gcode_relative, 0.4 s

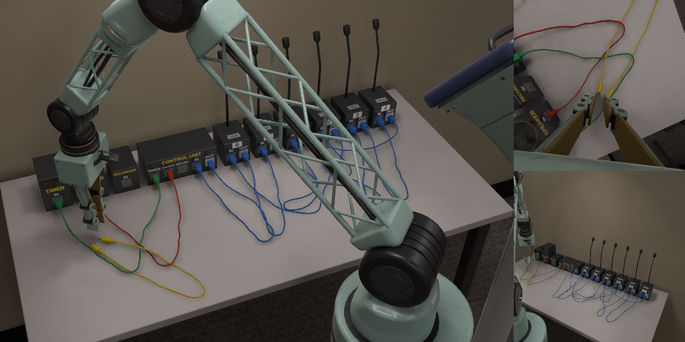R 544 -577 81, 0 0 -100, 58 82 0, 19. Base. Camera 625 729 1317, -28 -70 -65, -93 37 0

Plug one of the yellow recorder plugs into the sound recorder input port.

G91 G1 X-16.5 Y12.0 Z-21.8
